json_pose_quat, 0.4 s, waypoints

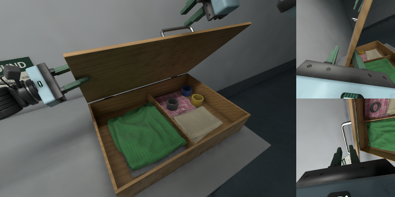R 594 -110 535, 67 38 -64, -56 -32 -77, 24. L 528 208 394, 60 -80 10, -59 -52 -62, 43. Base. Head 0 40. Camera 151 0 605, 77 0 -64, 0 -100 0
{"right": {"position": [0.594, -0.110, 0.535], "rotation": [0.365, -0.784, 0.454, -0.215], "gripper": 0.024}, "left": {"position": [0.528, 0.208, 0.394], "rotation": [0.097, 0.469, -0.481, 0.735], "gripper": 0.043}, "base": [0.000, 0.000, 0.000], "head": [0.001, 0.698]}

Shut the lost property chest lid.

{"right": {"position": [0.622, -0.095, 0.510], "rotation": [0.364, -0.782, 0.457, -0.216]}, "left": {"position": [0.531, 0.209, 0.395], "rotation": [0.096, 0.470, -0.477, 0.736], "gripper": 0.042}, "base": [0.000, 0.000, -0.001], "head": [0.001, 0.701]}
